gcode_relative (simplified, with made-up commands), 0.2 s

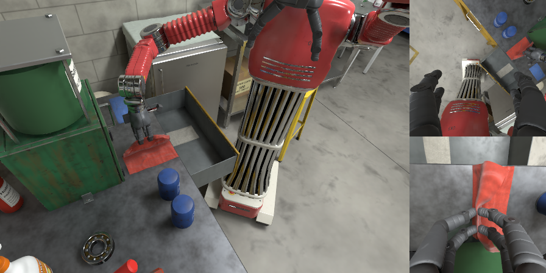R 490 -472 932, 6 7 -100, 69 72 9, 0, tips 18 -8 144, 18 7 144, -18 7 144, -18 -8 144. L 465 -76 1390, 0 0 -100, 0 -100 0, 126, tips 18 74 147, 18 -74 147, -18 -74 147, -18 74 147. Camera 1027 -123 1654, -65 -13 -75, -27 96 7

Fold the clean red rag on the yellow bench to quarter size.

T1 G91 G1 X-17.5 Y-16.8 Z-1.4 A2.9 B-3.3 C-0.1 S0.2
